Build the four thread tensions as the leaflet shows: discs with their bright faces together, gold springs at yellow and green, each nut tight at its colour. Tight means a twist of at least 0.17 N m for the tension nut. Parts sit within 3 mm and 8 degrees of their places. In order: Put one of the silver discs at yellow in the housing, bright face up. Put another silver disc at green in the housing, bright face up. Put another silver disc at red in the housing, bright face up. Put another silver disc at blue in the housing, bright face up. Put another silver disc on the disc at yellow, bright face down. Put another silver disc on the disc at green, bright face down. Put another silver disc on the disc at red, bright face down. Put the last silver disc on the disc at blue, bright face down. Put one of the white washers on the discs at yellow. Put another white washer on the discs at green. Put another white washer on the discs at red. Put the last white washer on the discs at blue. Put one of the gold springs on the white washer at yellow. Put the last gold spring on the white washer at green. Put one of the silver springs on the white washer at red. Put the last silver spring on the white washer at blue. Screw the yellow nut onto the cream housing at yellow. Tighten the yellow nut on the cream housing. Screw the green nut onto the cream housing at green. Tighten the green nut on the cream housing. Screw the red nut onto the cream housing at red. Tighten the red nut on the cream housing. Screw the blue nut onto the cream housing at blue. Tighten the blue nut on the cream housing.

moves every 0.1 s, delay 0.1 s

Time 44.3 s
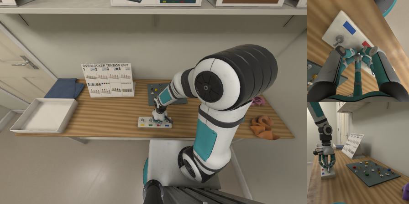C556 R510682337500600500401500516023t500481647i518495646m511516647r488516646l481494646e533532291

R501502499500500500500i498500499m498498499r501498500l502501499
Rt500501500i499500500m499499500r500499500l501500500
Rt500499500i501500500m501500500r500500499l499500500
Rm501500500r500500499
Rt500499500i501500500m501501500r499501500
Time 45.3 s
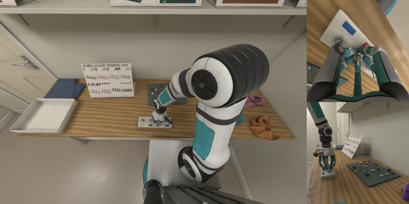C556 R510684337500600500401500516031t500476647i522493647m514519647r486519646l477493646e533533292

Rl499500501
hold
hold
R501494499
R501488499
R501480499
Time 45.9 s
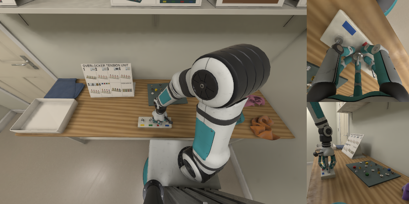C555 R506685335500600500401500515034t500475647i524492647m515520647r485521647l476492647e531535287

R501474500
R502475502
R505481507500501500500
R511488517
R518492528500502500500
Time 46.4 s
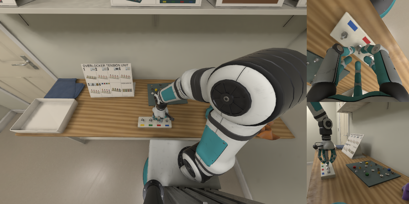C555 R512670341500600500401500517034t500475647i524492647m515520647r485521647l476492647e539529282

R523496538500503500500
R527499544500503500500
R529500547500503499500
R529499547500503499500
R528499547501503500500
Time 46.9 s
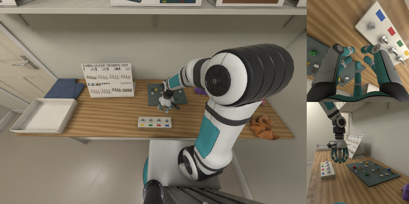C555 R521673360500600500402500521034t500475647i524492647m515520647r485521647l476492647e537536294

R528500546501504500500
R528499546501504499500
R528499547501504499500
R529499546501504500500
R529499546501504500500
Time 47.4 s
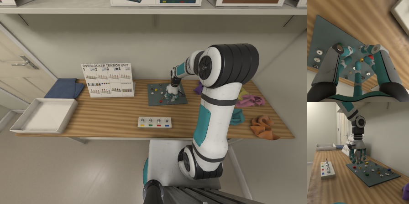C555 R538673389499600500404500529034t500475647i524492647m515520647r485521647l476492647e542545310

R528499546501504500500
R528499546500504499500
R528499545500504499500
R527500544501503500500
R524501538501502500500
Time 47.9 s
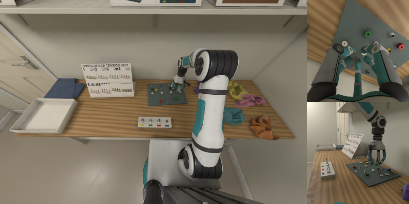C555 R551673412500600499406500535034t500475647i524492647m515520647r485521647l476492647e548559327

R519502530501502500500
R513504520501502500500
R508505512
R504503506
R502501501
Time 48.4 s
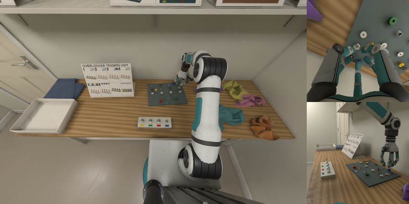C555 R558675425500600499407500538034t500475647i524492647m515520647r485521647l476492647e550569334

R501501499
hold
hold
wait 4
R500503499
R500508499
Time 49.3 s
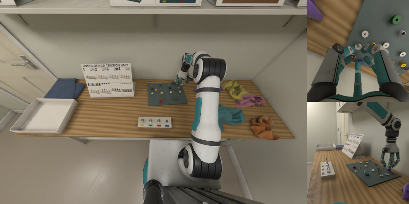C555 R559676426500600500407500538034t500475647i524492647m515520647r485521647l476492647e551569334

R500515499
R501520499
R501523499
R501523499
R500517499
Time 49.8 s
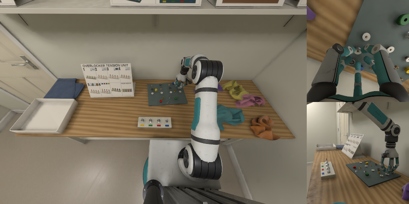C555 R559686426500600500407500538034t500475647i524492647m515520647r485521647l476492647e551574337

R500511499
R501506499
R501503499
hold
hold
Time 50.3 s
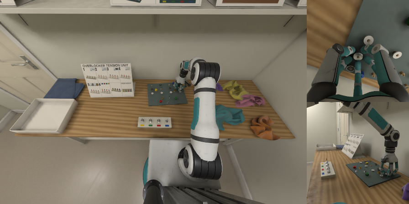C555 R559691426500600500407500538034t500475647i524492647m515520647r485521647l476492647e551576338

Rt500504500i497501500m498496500r502497500l504501500
Rt500506500i495501500m497495500r503496500l505502500
Rr503496500l505502500
Rt500502499i498501499m498497499r501498499l503501499
Rt500505498i493502497m495494497r504494497l507502497
Rt500504498i495502498m496495497r503496498l505501498
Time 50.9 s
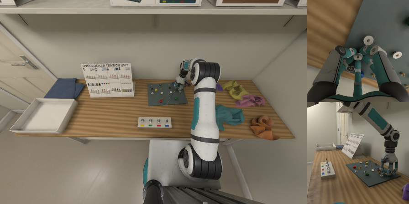C555 R559691426500600500407500538024t500480647i520494646m512516647r488517646l481494647e551576338

hold
R500497499i497501499
R500494499m498496498l504502498
R501492499
R501492499
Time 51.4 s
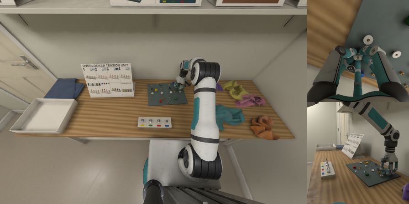C555 R558690426500600500407500538022t500481646i518494646m511515647r489516646l482494646e551575338

R501491499
R500492499
hold
Rm497496498r502497498l505501498
Ri496501498r502496498
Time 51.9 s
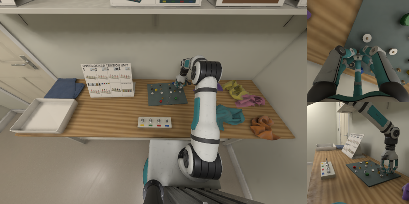C555 R558687426500600500407500538022t500481646i518494646m512515647r489516646l482494646e551574337

hold
R501497499
R501492499
R500484497
R499476495m496495497l505502497
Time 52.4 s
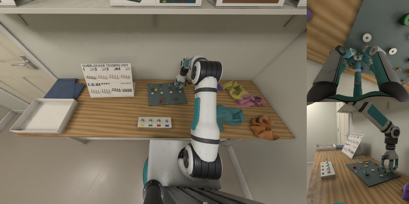C555 R559685426500600500407500538022t500481646i518494646m511515647r489515646l482494646e551572336

R496472489i495501498
R493474480
R489480469
R484490459
R481497453
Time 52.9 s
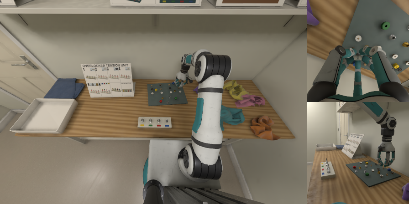C555 R554673415500600500407500538022t500481646i518494646m511515646r489515646l482494646e548557324

R481499451
R481499451
R480499450
R481499450
R481499450
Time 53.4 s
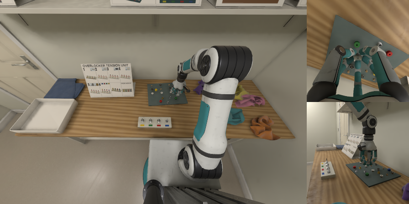C555 R543673388500600501407500538022t500481646i518494646m511515646r489515646l482494646e543543308

R481499451
R480499451
R481499450
R481499450
R481499451
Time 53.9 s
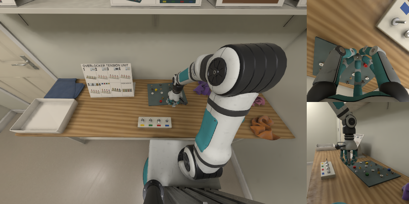C555 R533673361500600501407500538022t500481646i518494646m511515646r489515646l482494646e540535289

R482500452
R484501456
R486502464
R490504474m497496498r503496498
R495505484
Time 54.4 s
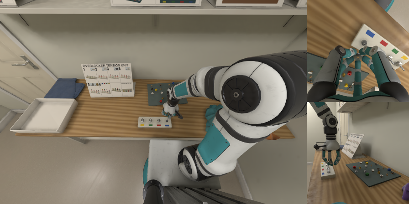C555 R527670340500600501408500539022t500481646i518494646m511515646r489515646l482494646e543528278

R498505491
R499504496
Ri495502497l505501498
R501500500
hold
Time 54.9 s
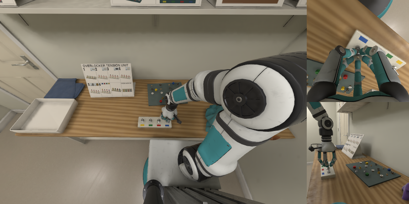C555 R526673337500600500408500539022t500481646i518494646m511515647r489515646l482494646e543528279

hold
R501501500
R501503500
R501505500
R502505499
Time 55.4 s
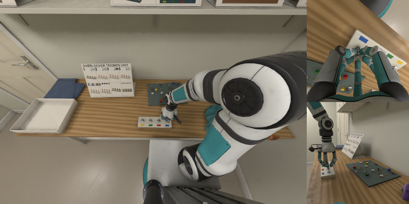C555 R526674337500600500408500539022t500481646i518494645m511515647r489515646l482494646e542529280

R502503499
R501502499
R501502499
R501502500
hold
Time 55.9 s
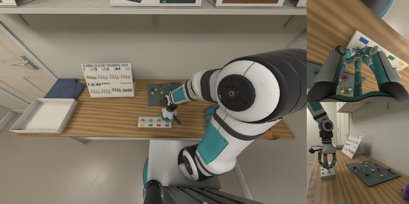C555 R526676337500600500408500539022t500481646i518494645m511515647r489515646l482494646e542529282

Rm498495498r503495498l505503498
R501499499
hold
hold
R501501499
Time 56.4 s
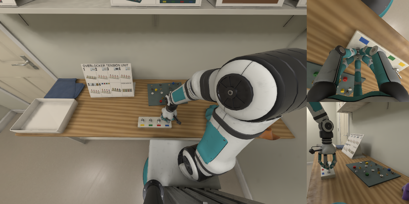C555 R526676337500600500408500539022t500481646i518494646m512515647r489515646l482495646e542529282

R501502499
R501504499
R501506500
R501509500
R501511499i495501498m497496498r503495497l505501498
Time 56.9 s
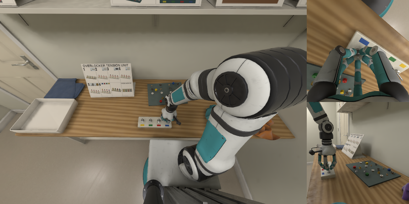C555 R526679337500600500408500539022t500481646i518494646m512515647r489515646l482495646e541530286

R501511499
R501509499
R501505500
Rt500503499i496501498m498497498r502497498l504501498
R501500499t500501499i499501499m499499499r501499499l501500499
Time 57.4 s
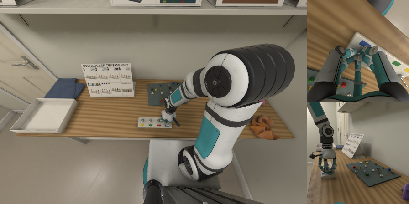C555 R522687335500600500407500538022t500481647i518494646m512515647r489515646l482494647e536534288

Rt500499500i501500500m500501500r500501500l499500500
hold
Rt500499500m501501500r499501500l499500500
Rt500499500i501499500l499500500
Rt500497500i503499500m502502500r498502500l497499500
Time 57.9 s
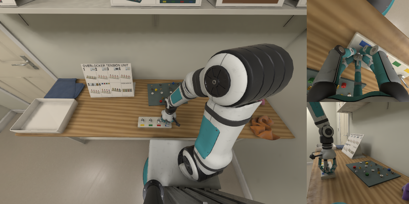C556 R526684337500600500408500539025t500479647i520493646m512516647r488517646l480494647e539531290

Rt500496500i504499500m502503500r498503500l496499500
Rm503504500
Rm502503500
Rt500499500m501502500r499502501
hold
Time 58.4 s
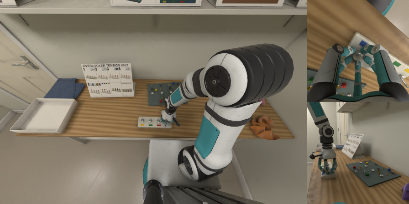C556 R526684337500600500408500539034t500475647i523492646m515520647r486520646l477493647e539531290

Ri501500501
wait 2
R501495499
R501489499
R501480499
R500474500
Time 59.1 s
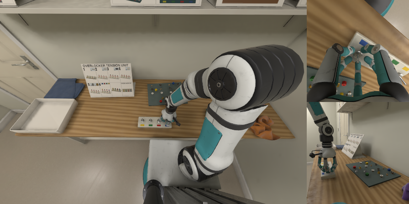C555 R522682335500600500407500538035t500475647i524492647m515521647r485520647l476493647e538533283

R501476503
R502481507
R504487518
R506492530
R508496542
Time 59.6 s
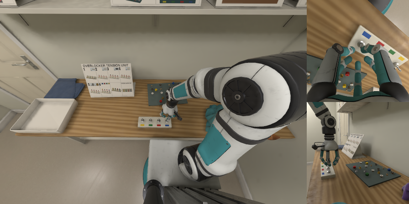C555 R527670345500600500408500539035t500475647i524492647m515521647r485520647l476493647e543529282

R509498549
R510499552
R510500553
R510500552
R510499552
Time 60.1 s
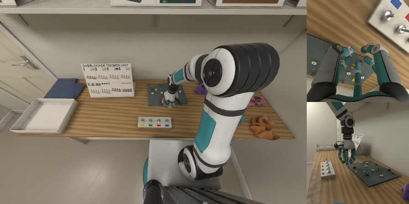C555 R528673371500600499407500538035t500475647i524492647m515521647r485520647l476493647e539539300

R510499552
R510499552
R510499552
R510499552
R509499551
